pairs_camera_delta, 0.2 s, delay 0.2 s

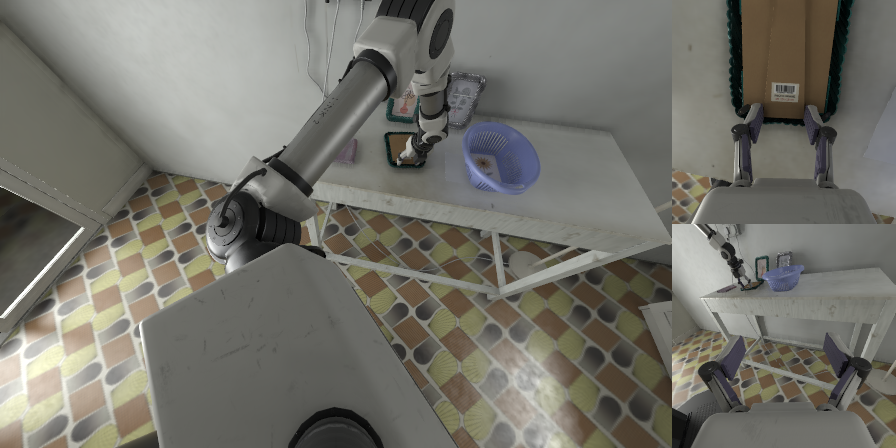R 688 320 412, -20 -81 55, 97 -11 20, 96. L 266 -232 822, 0 14 99, 100 -1 0, 53. Camera 628, 0 -50 -87

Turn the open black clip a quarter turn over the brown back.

R: position x=+0 y=+0 z=+0 rotation rx=+0.0 ry=+0.1 rz=+0.0 | L: position x=-22 y=+25 z=-15 rotation rx=+0.0 ry=+1.5 rz=+2.9 grip=-2
